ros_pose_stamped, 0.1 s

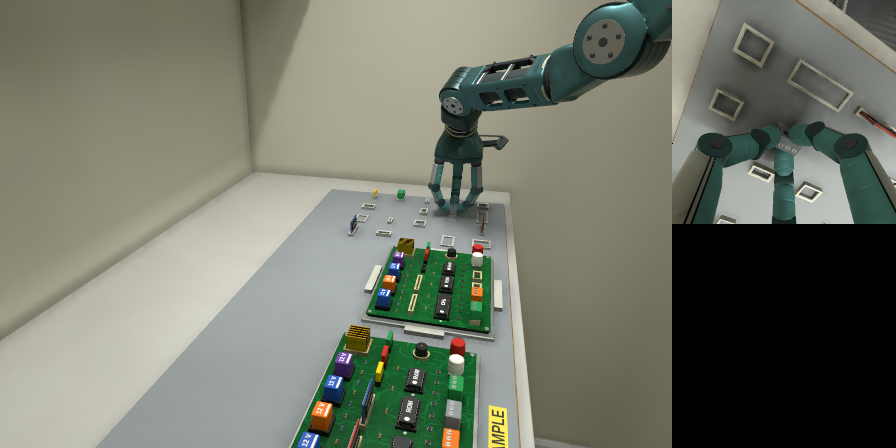R 334 -432 35, 0 0 -100, 26 97 0, 11, tips 0 -12 151, 12 7 152, -13 7 152. Base. Camera 560 524 388, 1 -92 -38, -100 -1 0
pose: {position: {x: 0.3338, y: -0.4320, z: 0.0353}, orientation: {x: -0.129, y: -0.992, z: 0.002, w: 0.001}}
gripper: {position: 0.0105}
thumb: {thumb_x: 0.0000, thumb_y: -0.0120, thumb_z: 0.1513}
index: {index_x: 0.0122, index_y: 0.0070, index_z: 0.1522}
middle: {middle_x: -0.0126, middle_y: 0.0073, middle_z: 0.1525}
base: {forward: 0.0000, left: 0.0000, turn_left: 0.000}

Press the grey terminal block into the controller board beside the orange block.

pose: {position: {x: 0.3339, y: -0.4310, z: 0.0485}, orientation: {x: -0.129, y: -0.992, z: 0.002, w: 0.001}}
gripper: {position: 0.0005}
thumb: {thumb_x: 0.0000, thumb_y: 0.0015, thumb_z: 0.1441}
index: {index_x: -0.0087, index_y: -0.0046, index_z: 0.1390}
middle: {middle_x: 0.0085, middle_y: -0.0052, middle_z: 0.1388}
